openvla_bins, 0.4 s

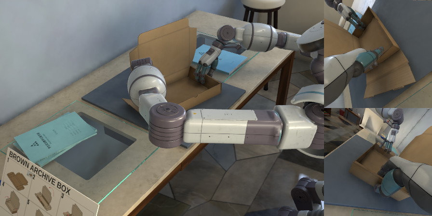R 225 -149 1994, -9 86 50, -79 25 -57, 15, tips 22 48 150, 29 84 155, 5 84 155. L -81 -19 1797, -40 71 58, -64 23 -73, 0, tips 84 -118 99, 33 -101 129, 6 -105 137. Base. Camera 1102, -4 -81 -59

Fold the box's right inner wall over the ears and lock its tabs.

130 128 130 108 113 150 0 128 127 129 128 126 127 128 126 127 128 128 128 128 128 128 0 128 128 128 128 128 128 128 128 128 128 128 128
